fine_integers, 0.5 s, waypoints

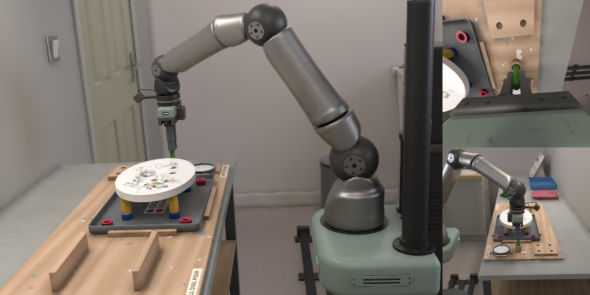R 523 -232 916, 0 0 -100, 0 -100 0, 13. Base. Camera 226 1272 1317, 10 -96 -26, -99 -8 -7
52289,-23153,91570,31413,-69,6,1306,0,0,0

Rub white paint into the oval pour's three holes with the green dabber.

48698,-23126,94275,31418,-77,-16,0,0,2,0
